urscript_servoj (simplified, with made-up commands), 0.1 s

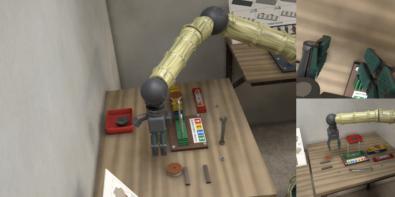R joints 118 19 64 75 -60 -82 64, 866 -26 74, 1 0 -100, -27 -96 0, 64. Torso joints 431. Camera 1057 947 951, -14 -82 -56, -96 24 -11
servoj([2.0605, 0.3327, 1.1135, 1.3145, -1.0554, -1.4329, 1.1150])
rq_move(110)
set_torso([0.431])

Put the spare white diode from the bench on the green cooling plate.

servoj([2.0583, 0.2808, 1.1235, 1.3302, -1.0438, -1.4126, 1.1890])
rq_move(109)
set_torso([0.432])
